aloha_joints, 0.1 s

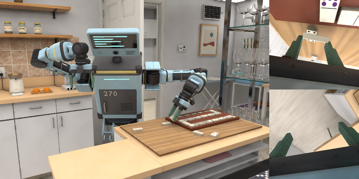R joints 148 42 -92 114 -60 98 -107, 396 -173 263, 0 0 -100, 0 100 0, 110. L joints 97 96 -78 126 114 -66 -49, 351 351 65, 7 -51 -86, 96 28 -9, 53. Torso joints 416. Base. Camera 1624 155 470, -98 -2 -18, -2 100 -1
[1.696, 1.673, -1.356, 2.199, 1.991, -1.153, -0.856, 0.48, 2.590, 0.741, -1.607, 1.990, -1.040, 1.714, -1.861, 1.00, 0.416, 0.000, 0.000, 0.000]

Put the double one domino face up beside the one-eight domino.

[1.718, 1.556, -1.298, 2.218, 1.810, -1.261, -0.808, 0.38, 2.590, 0.741, -1.608, 1.989, -1.041, 1.714, -1.863, 1.00, 0.416, 0.000, 0.000, 0.000]
